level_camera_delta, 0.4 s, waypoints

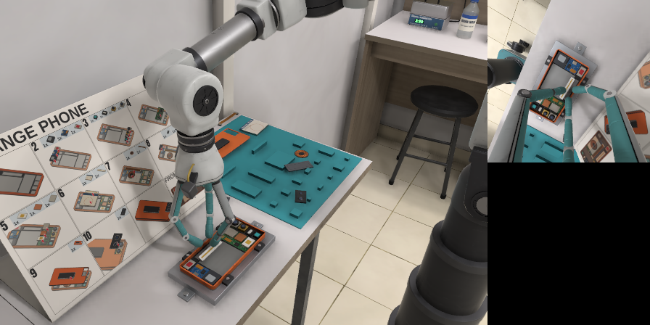R -53 578 590, 6 100 -4, -81 8 57, 17, tips 0 -13 199, 13 8 200, -14 7 201. Base. Camera 626, 1 56 83, 100 -3 0

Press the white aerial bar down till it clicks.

R500493500500500500498t500500500i499499500m502499499 B500500500
